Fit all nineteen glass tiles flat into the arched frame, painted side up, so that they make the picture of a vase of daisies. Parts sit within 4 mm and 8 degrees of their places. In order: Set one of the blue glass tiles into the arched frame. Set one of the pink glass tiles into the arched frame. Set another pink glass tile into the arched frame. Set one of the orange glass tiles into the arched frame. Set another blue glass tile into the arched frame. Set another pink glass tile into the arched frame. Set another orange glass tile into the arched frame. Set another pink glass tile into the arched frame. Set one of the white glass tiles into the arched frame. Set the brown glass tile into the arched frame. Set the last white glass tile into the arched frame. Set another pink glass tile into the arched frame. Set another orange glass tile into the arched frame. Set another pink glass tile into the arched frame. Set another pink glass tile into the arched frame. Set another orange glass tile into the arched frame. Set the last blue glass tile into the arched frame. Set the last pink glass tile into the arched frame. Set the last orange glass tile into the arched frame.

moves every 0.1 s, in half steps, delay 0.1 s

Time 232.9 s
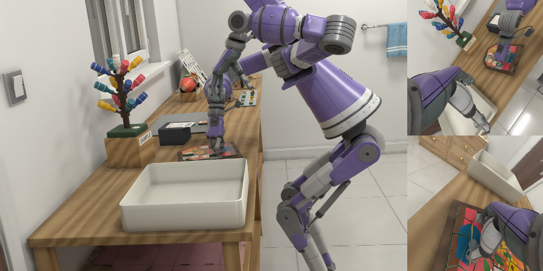C516 R502639666502600509474509404027t516519607i516575607m506545563r490543556e518578758 L517572613521594475586470459096t515512623i521394624m504394625r488393622e594533587

Rt499498501i500502500
Rt500498501i500503500
Rt500498500m500500501r500500501
Rt499499500m500499504r500499503
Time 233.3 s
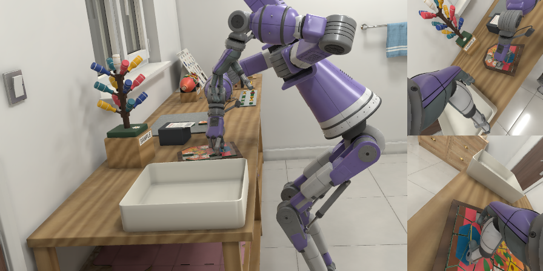C516 R502639666502600509474509404030t516516608i516578608m506545563r490543556e518579759 L517572613521594475586470459096t515512623i521394624m504394625r488393622e594533587

Rt500500499
R500494500m500499505r500499505
R500486500m500500505r500499505e502506500
R505482507m500500505r500499505e503506508
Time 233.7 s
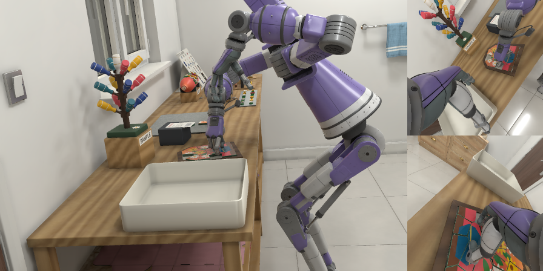C516 R502638667502600509474509404030t516516607i516578608m506544568r490542561e518579759 L517572613521594475586470459096t515512623i521394624m504394625r488393622e594533587

R514484517m500500504r500499504
R527486537m500500503
R541486558
R553486581500502500500
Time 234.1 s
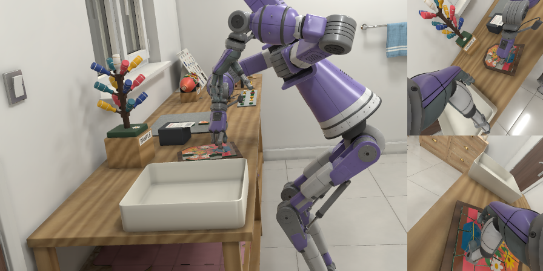C516 R506634672502600509474509404030t516516607i516578608m506544573r490541565e519579764 L517572613521594475586470459096t515512623i521394624m504394625r488393622e594533587

R561486600500504498500
R562488612e544486613
R555490620502502498500e558480616
R545490625502504498500e574478617
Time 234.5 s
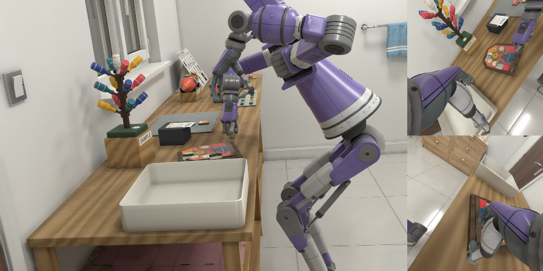C516 R519631694502600509472509404030t516516607i516578608m506544574r490541566e526578785 L517572613521595475586470459096t515512623i521394624m504394625r488393622e594533587

R532494628500504498500e592474615
R518496632500504498500e606466610
R502496635502504498500
R484498631502504498500
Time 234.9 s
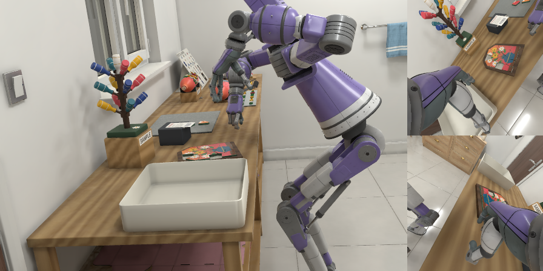C516 R525630722503600509469509405030t516516607i516578608m506544574r490541566e546573810 L517572613521595475586470459096t515512623i521394624m504394625r488393622e594533587

R468500626500504500500
R451502622500504500500
R435504617502504498500
R422506609502504500500
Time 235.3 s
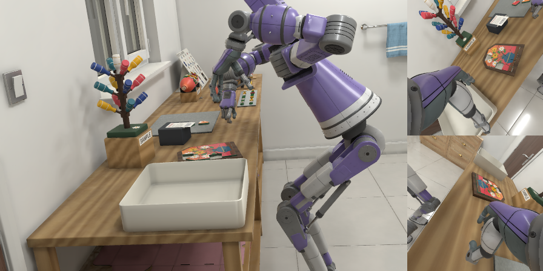C516 R517630749503600508466509406030t516516607i516578608m506544574r490541566e568566823 L517572613521595475586470459096t515512623i521394624m504394625r488393622e594533587

R412506602e496496500
R407508594502502500500e473498491
R402510585502504500500e455502484
R394510579
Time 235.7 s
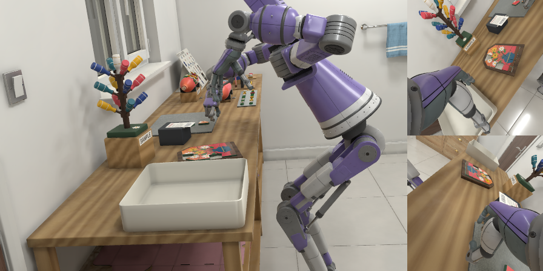C516 R499631770504600508464509407030t516516607i516578608m506544574r490541566e568566823 L517572613521594475586470459096t515512623i521394624m504394625r488393622e594533587

R389512576502502500500
R396512565502502500500
R407510554
R424506541502502502500e434504454
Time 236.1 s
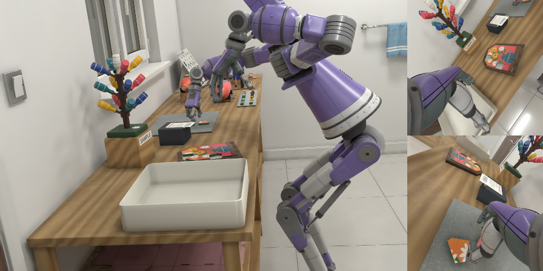C516 R476633786504600508463509408030t516516607i516578608m506544574r490541566e553569816 L517572613521594475586470459096t515512623i521394624m504394625r488393622e594533587

R449502527
R468504517
R485514507502502500500
R496514502
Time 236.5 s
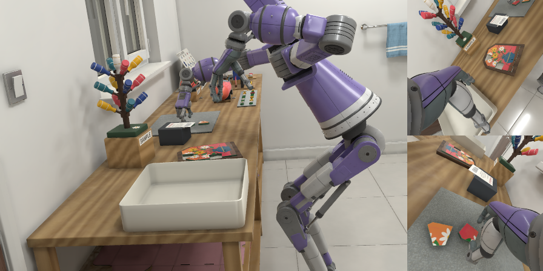C516 R466635791504600508462509408030t516516607i516578608m506544574r490541566e542570807 L517572613521594475586470459096t515512623i521394624m504394625r488393622e594533587

hold
hold
hold
R506512497500498500500
R511522493
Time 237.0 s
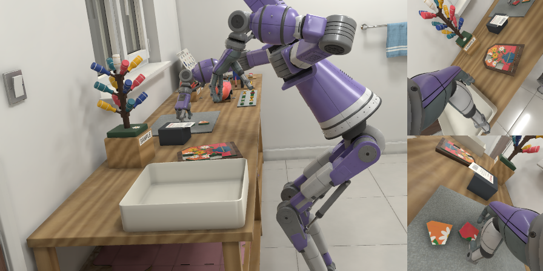C516 R466636791504600509461510408030t516516607i516578608m506544574r490541566e542571807 L517572613521594475586470459096t515512623i521394624m504394625r488393622e594533587

R509524495
R504518498
hold
hold
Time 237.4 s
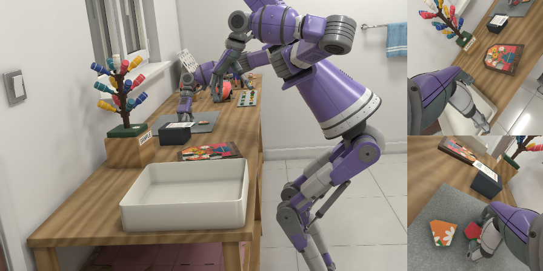C516 R468640790504600509462510408030t516516607i516578608m506544574r490541566e543573807 L517572613521594475586470459096t515512623i521394624m504394625r488393622e594533587

R500500500
hold
Rt500502500i500497500
Rt501505499i500495500
Ri500495500
Rt501505500i501495500
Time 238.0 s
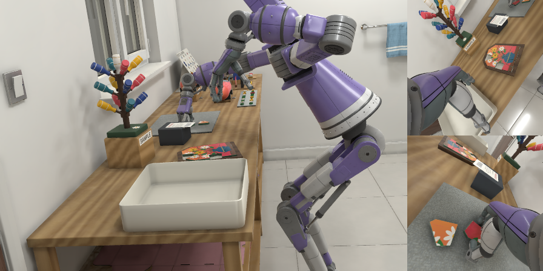C516 R468641790504600509462510408025t516519606i516575608m506544574r490541566e543573807 L517572613521594475586470459096t515512623i521394624m504394625r488393622e594533587

Ri500495500
Ri500495500
Rt499499499i500498499
R500500500t500502499i501497498m500500498r500500498
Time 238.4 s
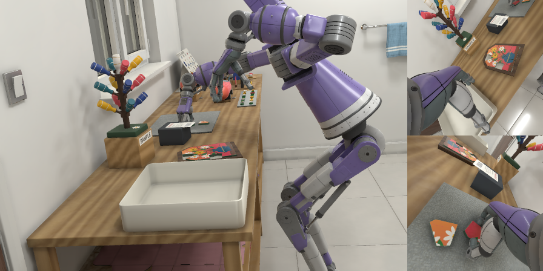C516 R468641790504600509462510408021t517521607i517571608m506544574r490541566e543573807 L517572613521594475586470459096t515512623i521394624m504394625r488393622e594533587

Rm500500497r500500497
Rt501506499i501495499m500500497
R500498500m500500497r500500497
R500490500t501506498i501493498m500500497r500500497
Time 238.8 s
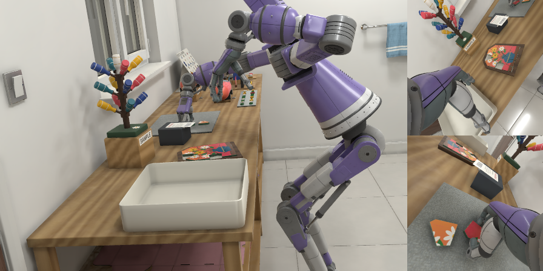C516 R468640790504600509462510408021t517521607i517571607m506544571r490541563e543573807 L517572613521594475586470459096t515512623i521394624m504394625r488393622e594533587

R500480500t500507498i501492498m500500497
R501470494t500508497m500500497r500501498
R503462486500498500500t500509497i501491497m500500497r500501498
R507448465500494500500
